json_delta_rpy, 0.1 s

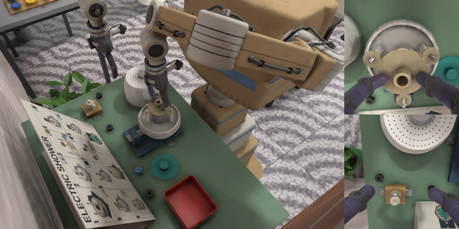R 367 -208 187, 0 0 -100, 0 100 0, 68, tips 0 -42 146, 0 42 146. L 296 -4 160, 0 0 -100, 1 100 0, 35, tips 0 26 146, 0 -25 146. Base. Camera 565 477 831, -33 -49 -80, -83 56 0

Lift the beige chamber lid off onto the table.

{"left": {"grip": 0.22, "thumb": {"thumb_x": 0.0, "thumb_y": -5.0, "thumb_z": 0.0}, "index": {"index_x": 0.0, "index_y": 5.1, "index_z": 0.1}}}
